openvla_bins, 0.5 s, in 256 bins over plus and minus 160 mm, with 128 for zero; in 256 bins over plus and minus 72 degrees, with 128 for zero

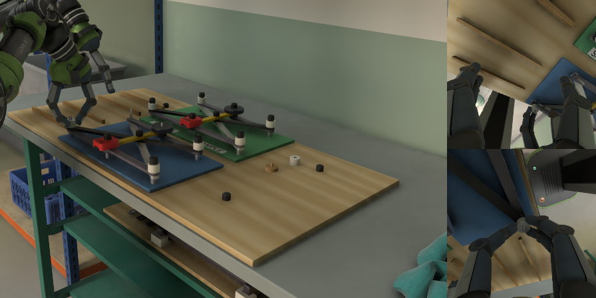R -348 -69 1131, -8 93 35, -88 10 -47, 11, tips 0 -14 144, 12 14 146, -12 14 146. L -349 -165 1249, -3 93 37, 93 17 -33, 126, tips 0 75 146, 12 -73 147, -12 -73 147. Base. Camera 429, 4 -93 -37

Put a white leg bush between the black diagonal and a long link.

128 128 128 128 128 128 44 128 116 131 128 140 131 128 138 130 128 128 128 128 128 128 174 128 113 128 128 143 128 128 143 128 128 128 128
